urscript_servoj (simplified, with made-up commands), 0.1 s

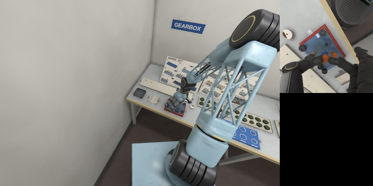R joints 36 42 18 122 -30 21 -105, 561 -173 76, -1 3 -100, -38 92 3, 14, tips 0 -21 158, 30 96 176, 0 16 159, -30 103 173. Torso joints 600. Base. Camera 15 199 930, 63 -3 -78, -5 -100 0
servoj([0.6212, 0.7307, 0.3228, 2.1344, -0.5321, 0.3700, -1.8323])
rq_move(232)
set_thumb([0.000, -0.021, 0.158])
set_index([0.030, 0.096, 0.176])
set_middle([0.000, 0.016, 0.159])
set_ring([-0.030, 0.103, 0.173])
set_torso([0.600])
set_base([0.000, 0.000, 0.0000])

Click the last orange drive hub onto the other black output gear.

servoj([0.6170, 0.7330, 0.2735, 2.1795, -0.5217, 0.3134, -1.7719])
rq_move(255)
set_thumb([0.000, -0.007, 0.150])
set_middle([0.000, -0.006, 0.146])
set_ring([-0.030, 0.108, 0.170])
set_base([0.000, 0.000, -0.0002])
